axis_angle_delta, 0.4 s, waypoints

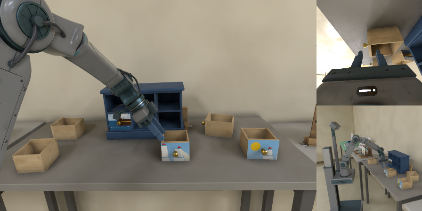R 593 -139 107, 16 -54 -83, 96 29 0, 39. Base. Camera -3 -377 416, 88 36 -30, 36 -93 -5

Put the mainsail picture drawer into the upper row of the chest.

position: 1.0 -2.9 -4.4; rotation: 0.23 0.68 0.70 0.7
base: 0.0 0.0 0.0
